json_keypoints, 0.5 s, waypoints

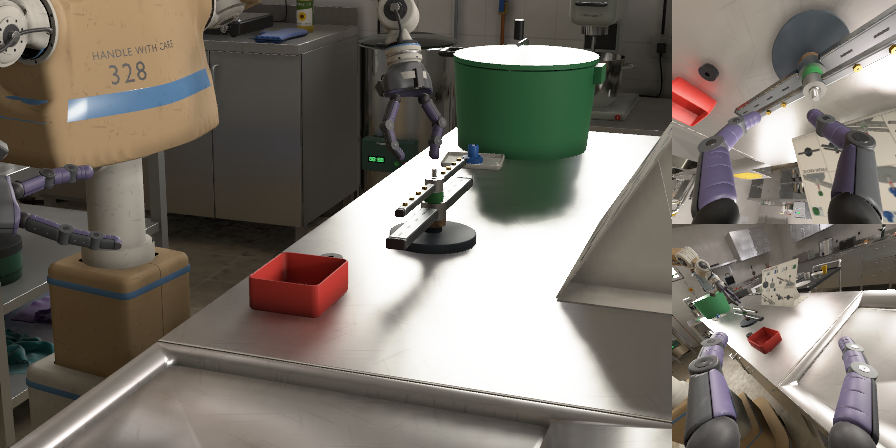R 371 -462 223, 56 82 -14, 75 -57 -34, 126, tips 0 -74 146, 0 74 147. L 471 218 163, 28 -24 -93, 46 88 -9, 54, tips 0 35 146, 0 -35 146. Base. Camera 1250 -1435 585, -47 83 -29, 87 49 0
{"right": {"points": [304.1, -559.8, 239.9, 316.2, -420.1, 248.2, 425.7, -503.0, 198.4], "thumb": [0.0, -74.4, 146.1], "index": [0.0, 73.6, 146.7]}, "left": {"points": [437.3, 246.6, 274.9, 487.6, 250.6, 160.0, 454.0, 185.4, 166.6], "thumb": [0.0, 35.1, 146.0], "index": [0.0, -35.1, 146.2]}, "base": [0.0, 0.0, 0.000]}

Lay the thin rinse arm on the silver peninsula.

{"right": {"points": [304.1, -560.0, 240.1, 316.3, -420.2, 248.2, 425.7, -503.3, 198.4]}, "left": {"points": [450.0, 296.4, 262.6, 512.7, 278.6, 155.2, 457.7, 228.8, 157.0], "index": [0.0, -35.4, 146.3]}, "base": [0.0, -0.1, 0.000]}
